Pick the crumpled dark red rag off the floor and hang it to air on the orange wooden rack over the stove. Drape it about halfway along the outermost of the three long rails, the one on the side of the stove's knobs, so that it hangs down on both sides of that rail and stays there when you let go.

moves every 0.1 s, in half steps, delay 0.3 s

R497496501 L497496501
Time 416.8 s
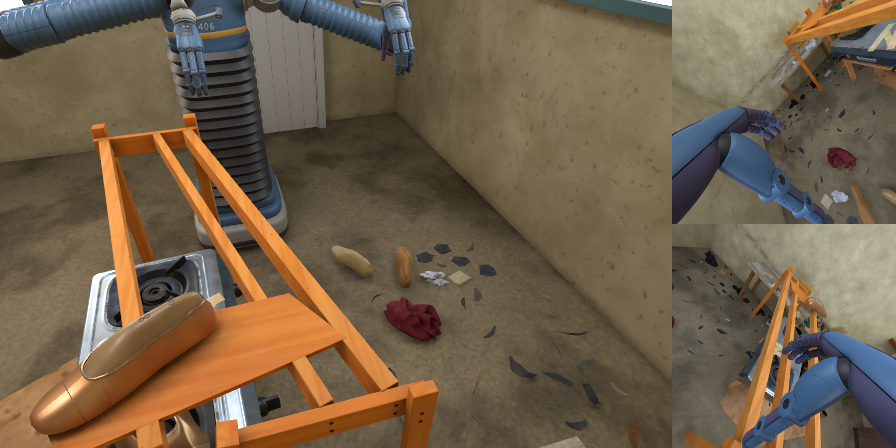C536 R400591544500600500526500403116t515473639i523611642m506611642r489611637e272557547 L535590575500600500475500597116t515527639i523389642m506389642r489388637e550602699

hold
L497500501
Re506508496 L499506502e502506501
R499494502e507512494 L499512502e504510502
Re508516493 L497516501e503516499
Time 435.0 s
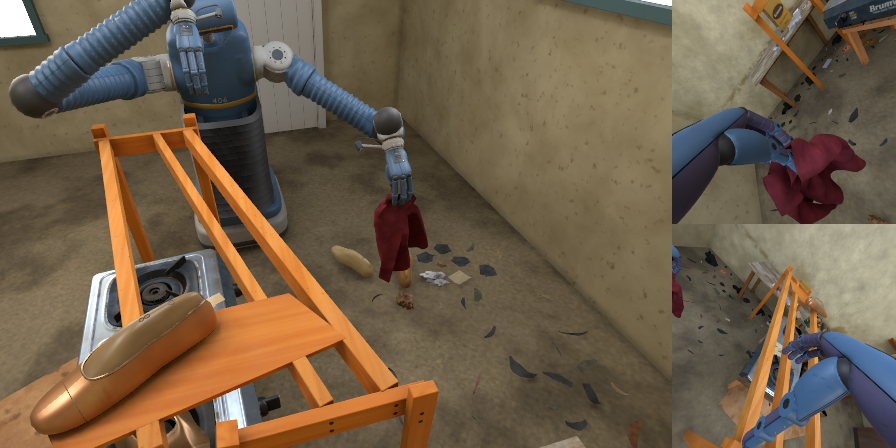C536 R400591544500600500525500403116t515473639i523611642m506611642r489611637e289592531 L536669514511599494486508599003t515471644i524452643m506454642r489457638e542676648

L469394481497530492500
L471394482497530492500
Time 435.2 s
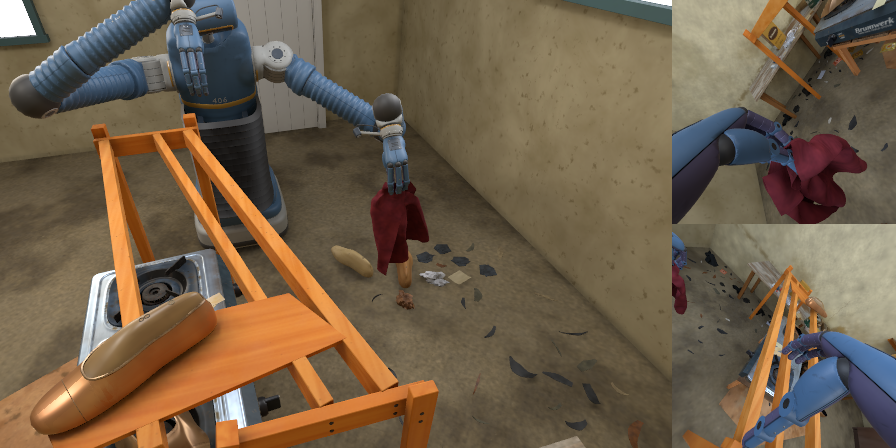C536 R400591544500600500525500403116t515473639i523611642m506611642r489611637e289592531 L533658512513599490498510599003t516471644i524452643m506454642r489457638e543672643

L471394482497532492500
L471394482496532494500
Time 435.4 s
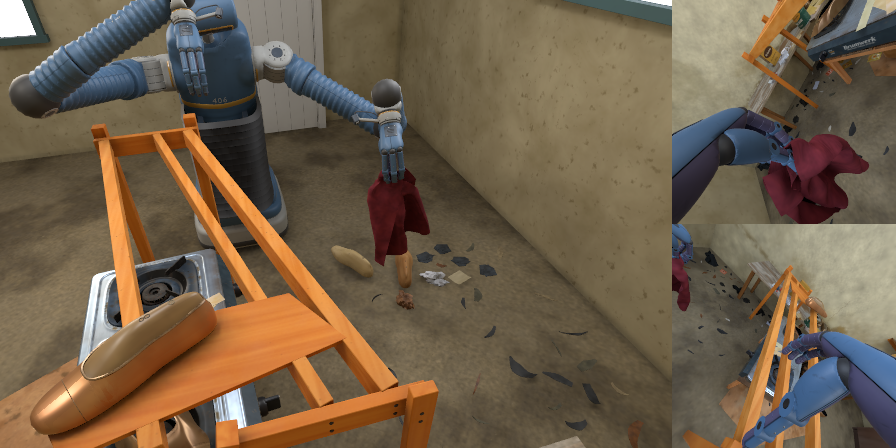C536 R399591544500600500525500403116t515473639i523611642m506611642r489611637e289592531 L530647510515598488510511599003t516471644i524452643m506454642r489457638e543667637

L471394482496530494500
L471394482495530491500
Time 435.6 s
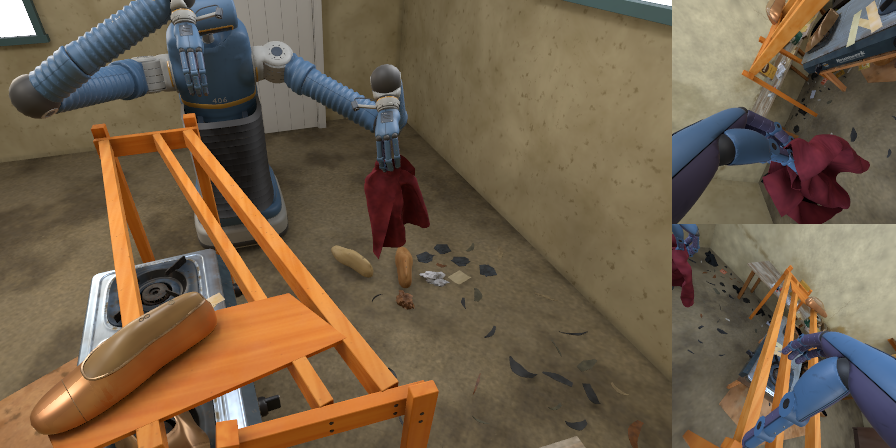C536 R400591544500600500526500403116t515473639i523611642m506611642r489611637e289592531 L527636508516597485522511597003t516471644i524452643m506454642r489457638e542661631

L471394482495532491500
L471394482497532492500
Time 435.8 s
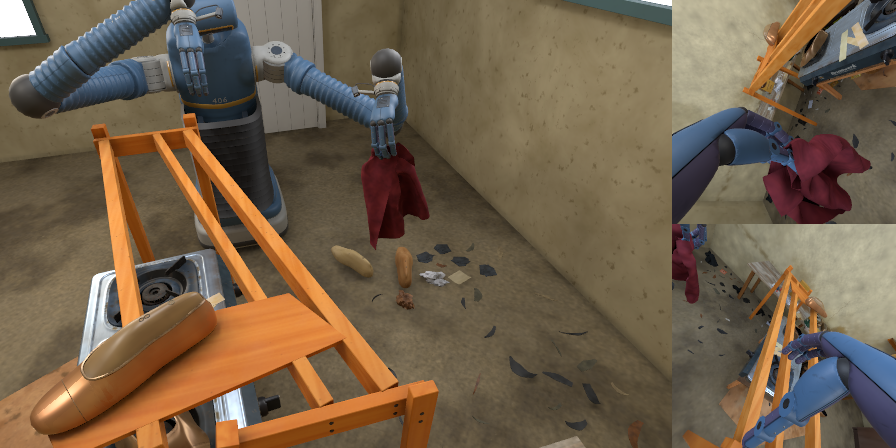C536 R400591544500600500525500403116t515473639i523611642m506611642r489611637e289592531 L524625505517597482533512594003t516471644i524452643m506454642r489457638e541656625

L469394481497530492500
L469394481495530491500t502458492i493522488
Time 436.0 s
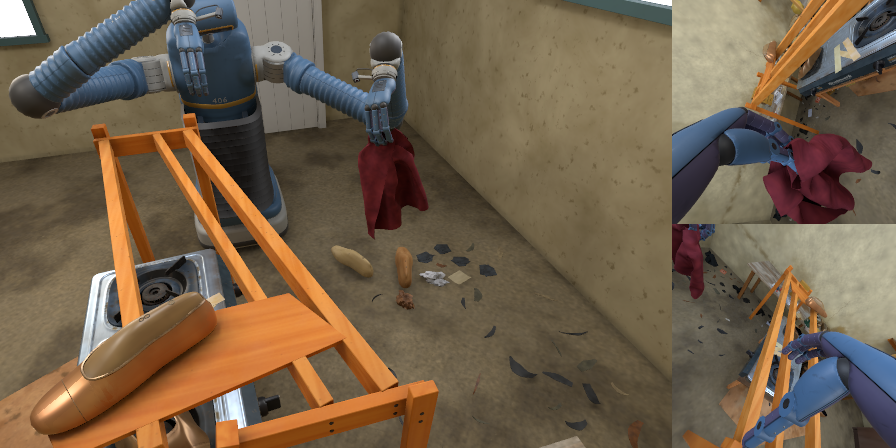C536 R399591544500600500525500403116t515473639i523611642m506611642r489611637e289592531 L521613503518596478545512589003t516471644i524452643m506454642r489457638e539649619

L471396482495532491500
L469398481495532491500
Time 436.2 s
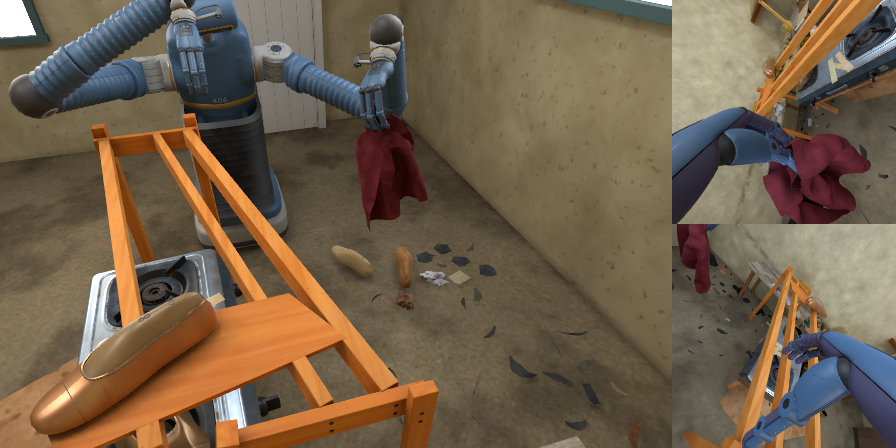C536 R399591544500600500525500403116t515473639i523611642m506611642r489611637e289592531 L518602501518595475555511583003t516471644i524452643m506454642r489457638e537642613

L464402477495530491500
L461406475497530492500
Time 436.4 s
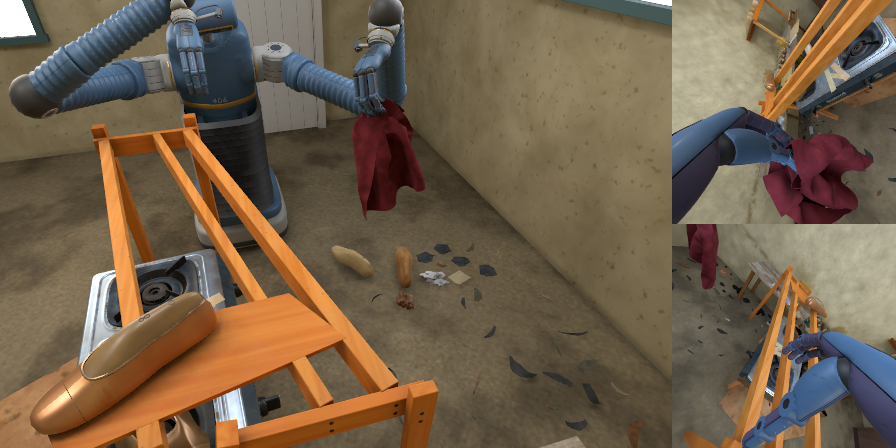C536 R399591544500600500525500403116t515473639i523611642m506611642r489611637e289592531 L515592498518594472565510575002t516470644i525452643m506454642r489457638e534634607

L455414473498532490500
L451422468495532491500
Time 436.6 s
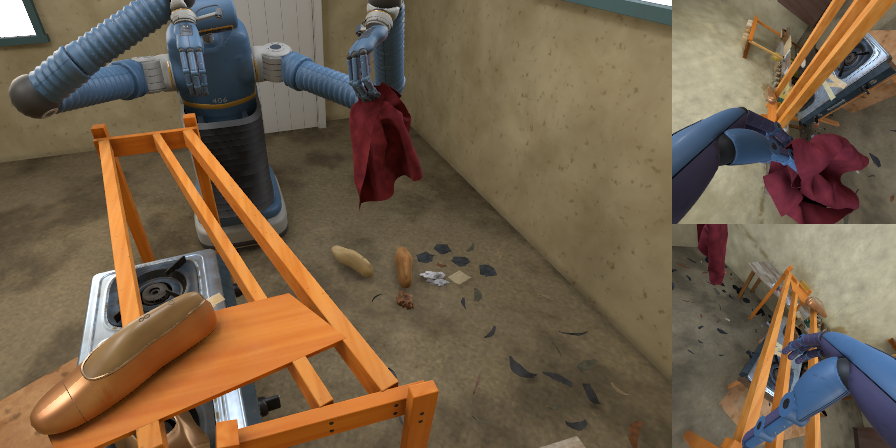C536 R399591544500600500525500403116t515473639i523611642m506611642r489611637e289592531 L512581495517593468573509567002t516470644i525452643m506454642r489457638e530626601

L444430463495530491500
L438436458497526492500
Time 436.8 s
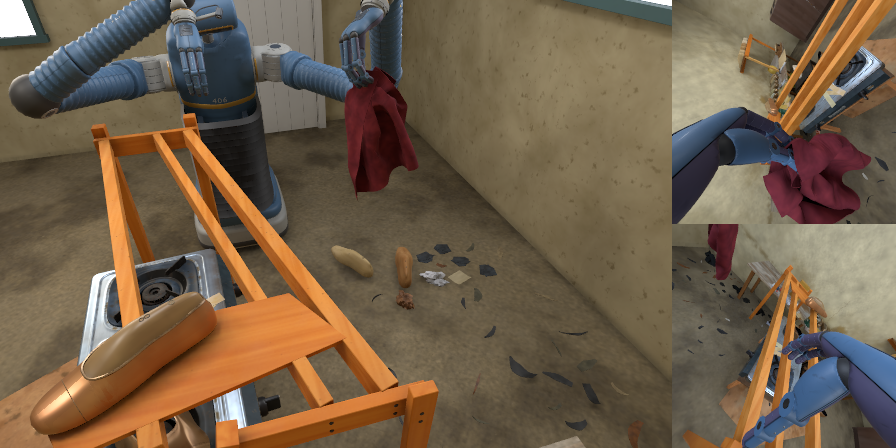C536 R399591544500600500525500403116t515473639i523611642m506611642r489611637e289592531 L507572492516593466581507558002t517470645i525452643m506454642r489457638e525618596

L429442454496520494500e441438457
L422450449497514497500e436440457
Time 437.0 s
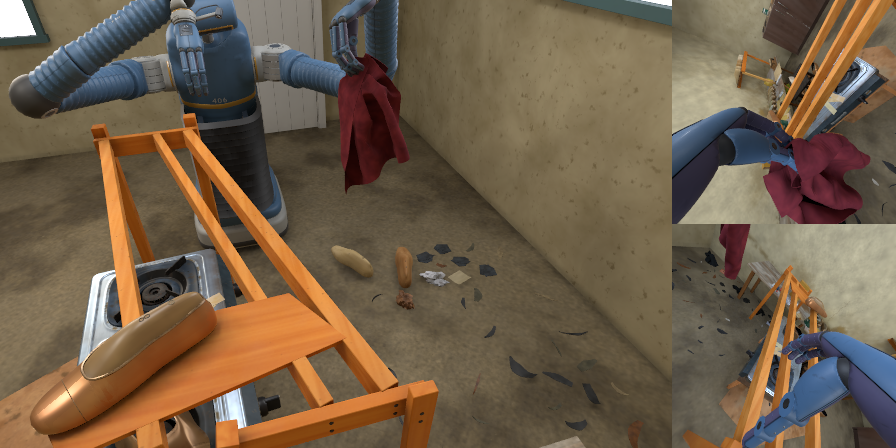C536 R400591544500600500526500403116t515473639i523611642m506611642r489611637e289592531 L502565488515592463588505548002t517470645i525452643m506454642r489457638e520611591

L418460444497512497500e430448457
L413470440498512495500e423454458
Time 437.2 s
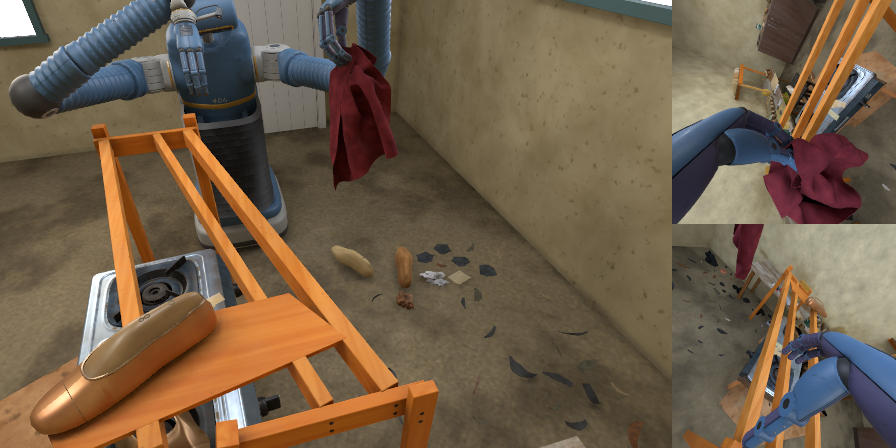C536 R399591544500600500525500403116t515473639i523611642m506611642r489611637e289592531 L494559482514591461591504540002t517470645i525452643m506454642r489457638e513603586

L413480440498512495500e423462462
L412486442497512497500e426462466
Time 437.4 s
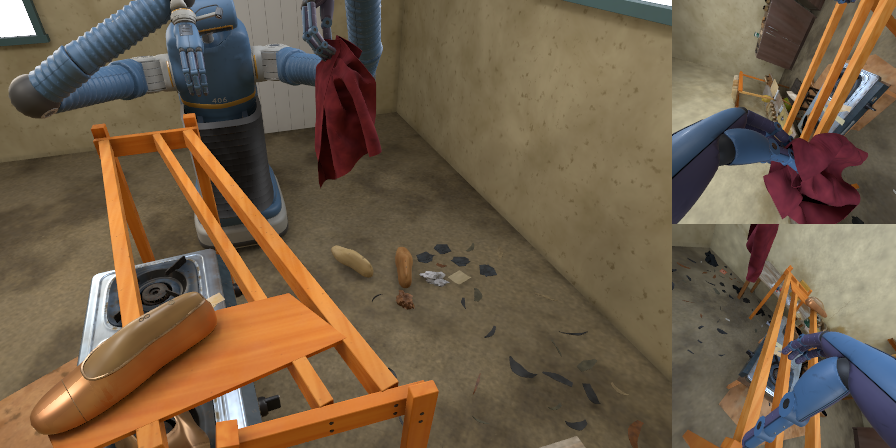C536 R399591544500600500525500403116t515473639i523611642m506611642r489611637e289592531 L485555476513591460593503536002t517470645i525452643m506454642r489457638e506597582

L412490442497512497500e420464468
L412490442497512497500
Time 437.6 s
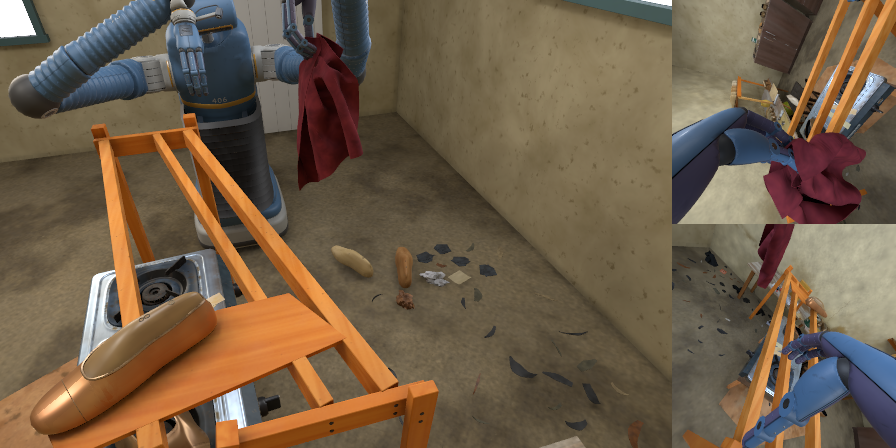C536 R399591544500600500526500403116t515473639i523611642m506611642r489611637e289592531 L476553469513590459595501532002t517470645i525452643m506454642r489457638e498591578

L412494442497510497500
L418494444497510497500
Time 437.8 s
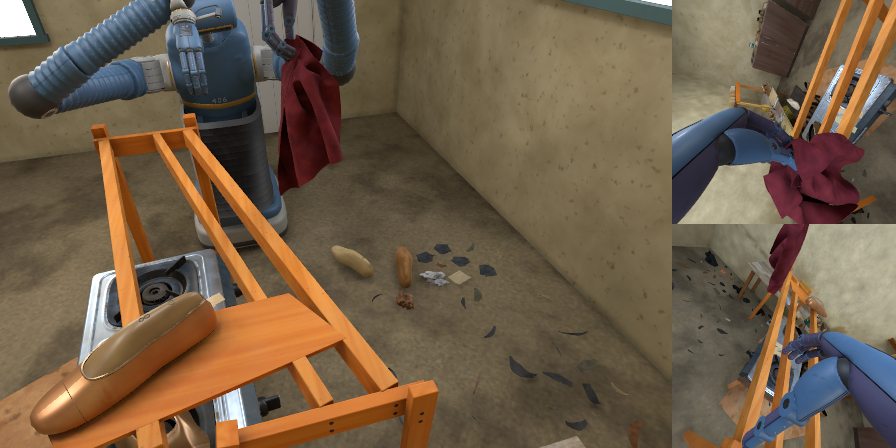C536 R399591544500600500525500403116t515473639i523611642m506611642r489611637e289592531 L467552462512590458596500527002t517470645i525452643m506454642r489457638e490587574

L428492451496510498500
L439492461496508498500
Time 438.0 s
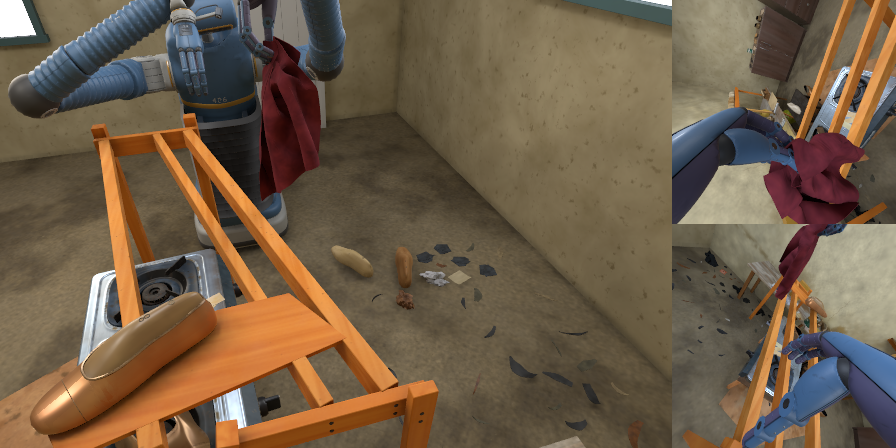C536 R399591544500600500525500403116t515473639i523611642m506611642r489611637e289592531 L457552456511590457597499524002t517470645i525452643m506454642r489457638e480582571

L454494472496506498500
L467496480498504499500
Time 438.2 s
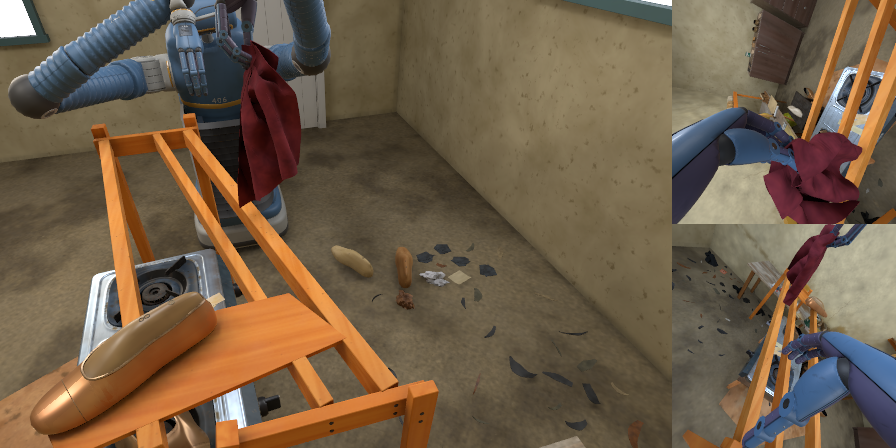C536 R399591544500600500526500403116t515473639i523611642m506611642r489611637e289592531 L449551450510589456598499520002t517470645i525452643m506454642r489457638e471576570

L485496491
hold
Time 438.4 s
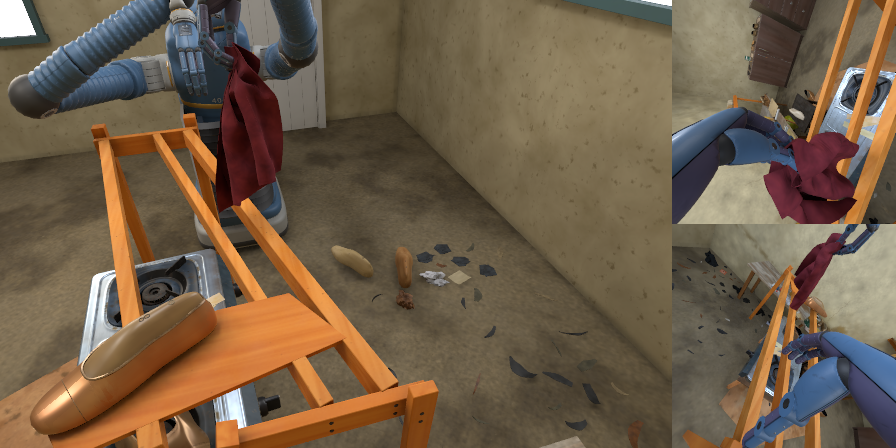C536 R399591544500600500525500403116t515473639i523611642m506611642r489611637e289592531 L443551446510589455598498517002t517470645i525452643m506454642r489457638e463571570

L502498505498500499500
hold
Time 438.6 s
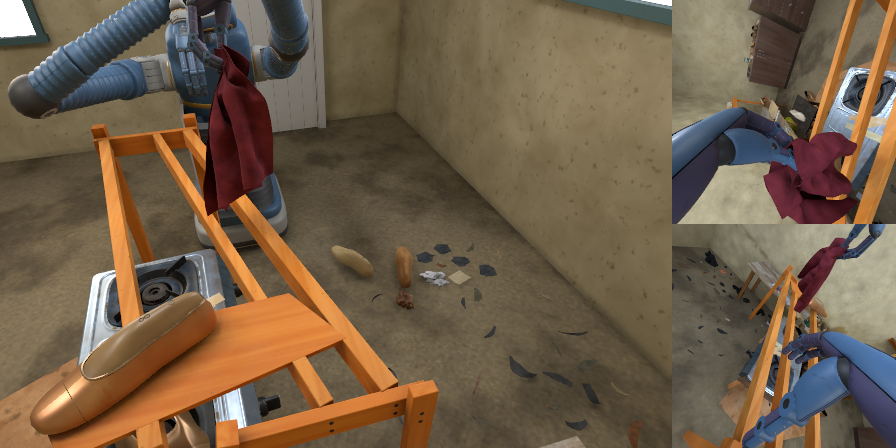C536 R399591544500600500525500403116t515473639i523611642m506611642r489611637e289592531 L441551444509589455599498517002t517470645i525452643m506454642r489457638e459568570

hold
hold
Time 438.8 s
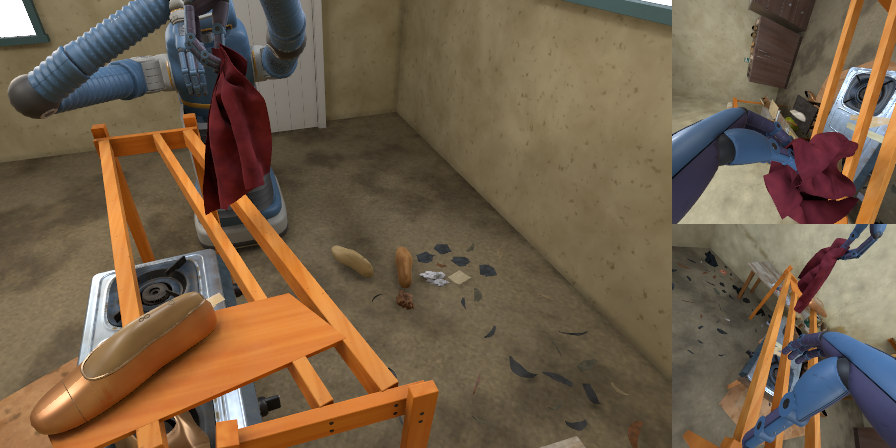C536 R399591544500600500525500403116t515473639i523611642m506611642r489611637e289592531 L441551444510589455599498517002t517470645i525452643m506454642r489457638e459568570

hold
L501496507
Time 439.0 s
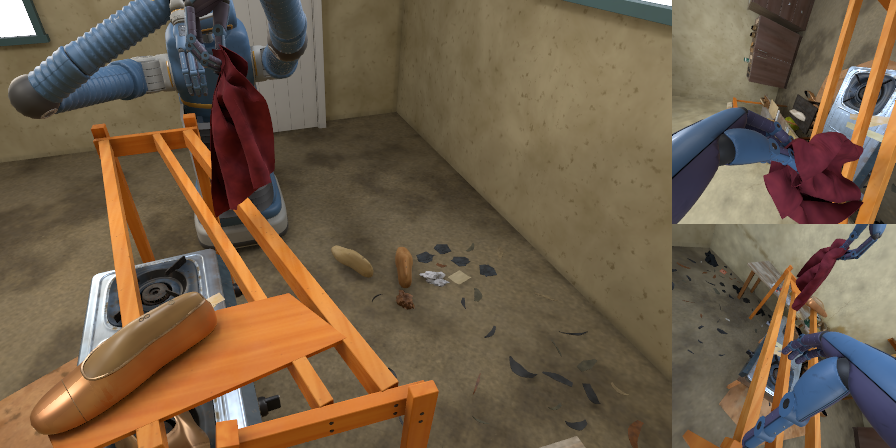C536 R399591543500600500525500403116t515473639i523611642m506611642r489611637e289592531 L441551444510589455599498517002t517470645i525452643m506454642r489457638e459568570

hold
hold
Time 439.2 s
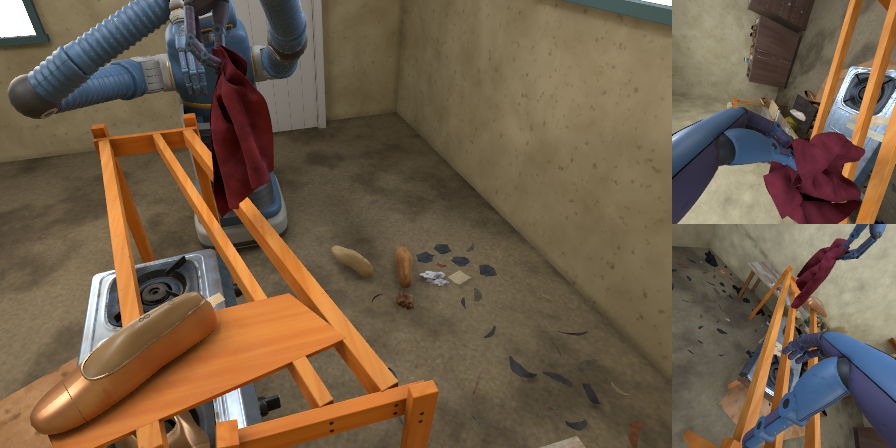C536 R399591544500600500525500403116t515473639i523611642m506611642r489611637e289592531 L441551444510589455599498517002t517470645i525452643m506454642r489457638e459568570

hold
hold
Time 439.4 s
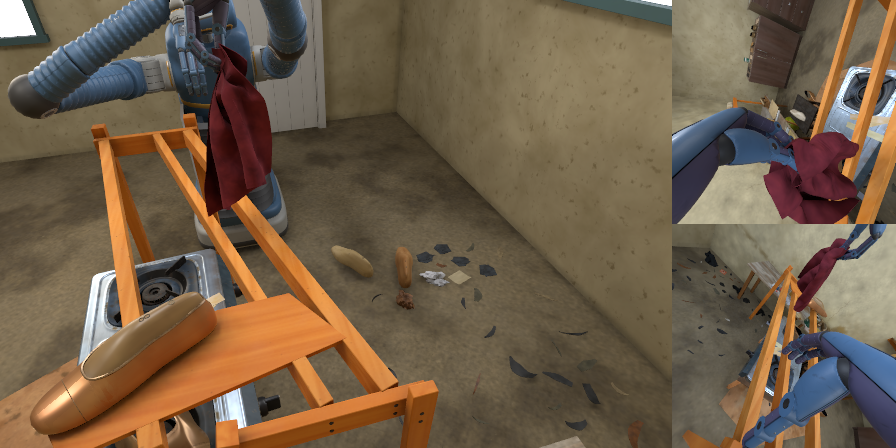C536 R399591544500600500525500403116t515473639i523611642m506611642r489611637e289592531 L441551444510589455599498517002t517470645i525452643m506454642r489457638e459568570

hold
hold
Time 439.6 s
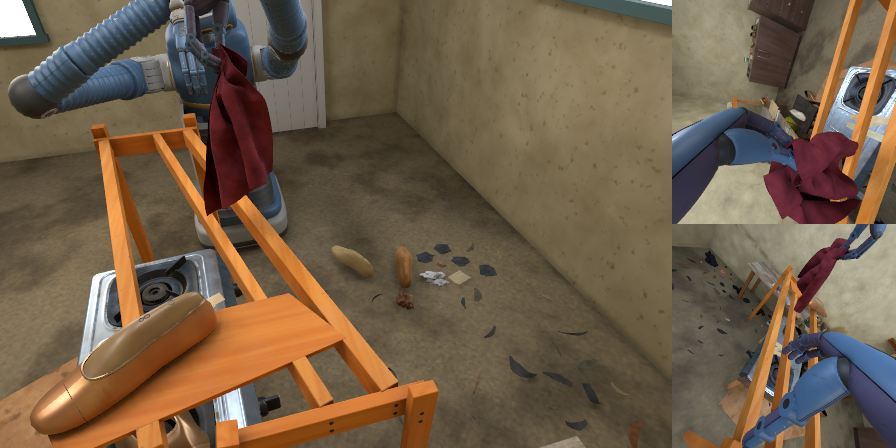C536 R399591544500600500526500403116t515473639i523611642m506611642r489611637e289592531 L441551444510589455599498517002t517470645i525452643m506454642r489457638e459568570

hold
hold
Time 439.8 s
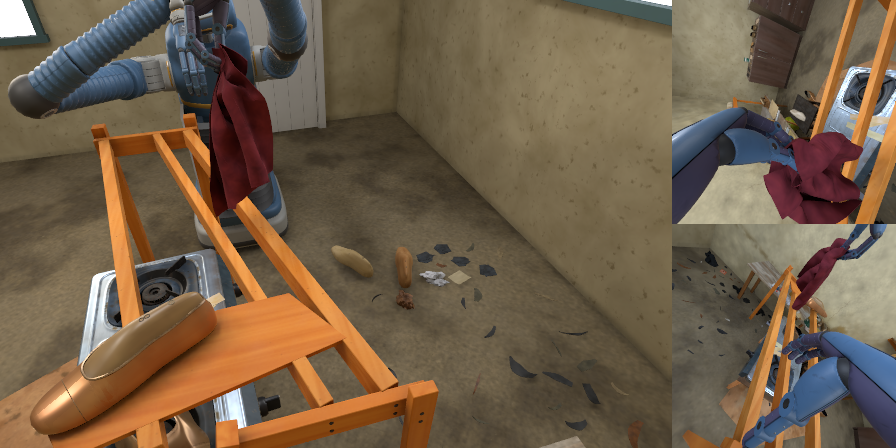C536 R399591544500600500526500403116t515473639i523611642m506611642r489611637e289592531 L441551444510589455599498517002t517470645i525452643m506454642r489457638e459568570

hold
hold
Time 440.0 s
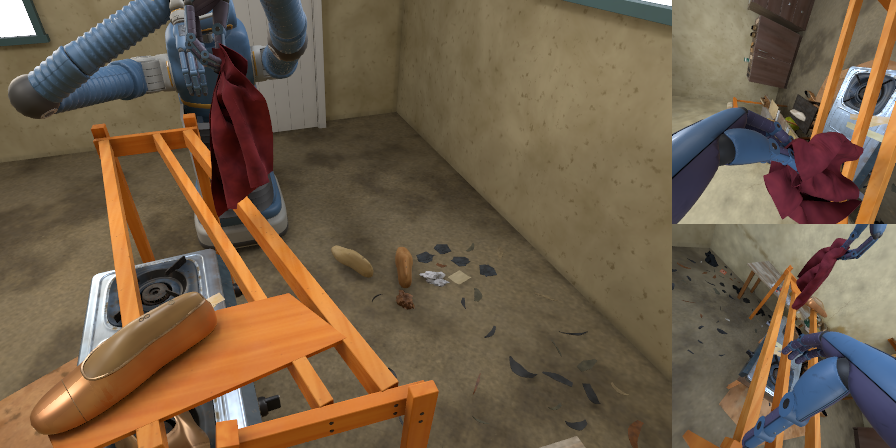C536 R399591544500600500526500403116t515473639i523611642m506611642r489611637e289592531 L441551444510589455599498517002t517470645i525452643m506454642r489457638e459568570

hold
hold
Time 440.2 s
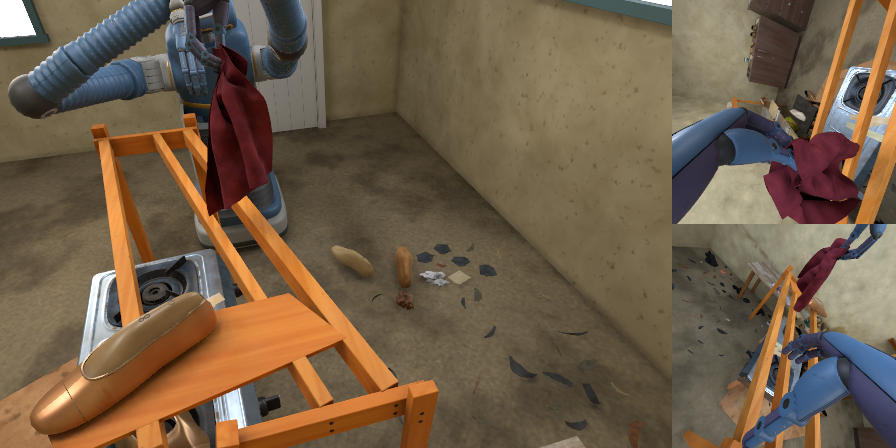C536 R399591544500600500526500403116t515473639i523611642m506611642r489611637e289592531 L441551444510589455599498517002t517470645i525452643m506454642r489457638e459568570

hold
hold
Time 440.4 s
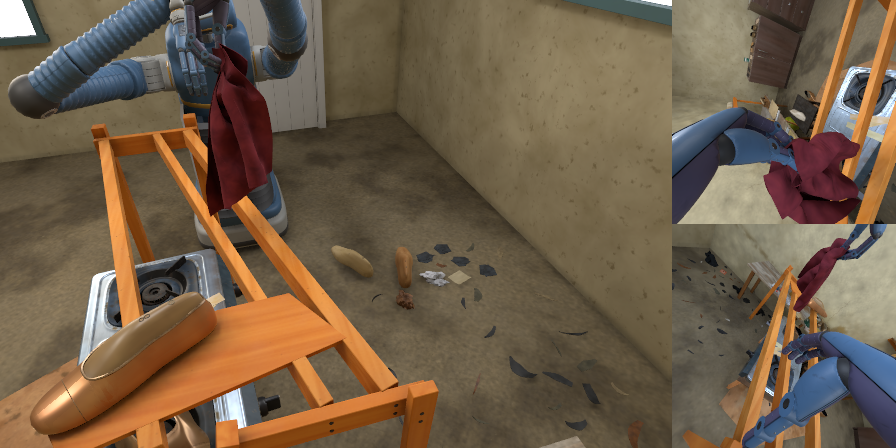C536 R399591544500600500526500403116t515473639i523611642m506611642r489611637e289592531 L441551444510589455599498517002t517470645i525452643m506454642r489457638e459568570

hold
hold
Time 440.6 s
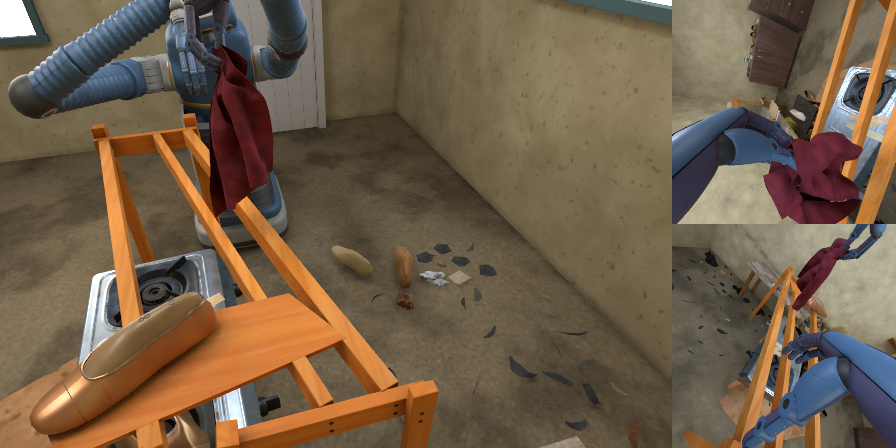C536 R399591544500600500526500403116t515473639i523611642m506611642r489611637e289592531 L441551444510589455599498517002t517470645i525452643m506454642r489457638e459568570

hold
hold
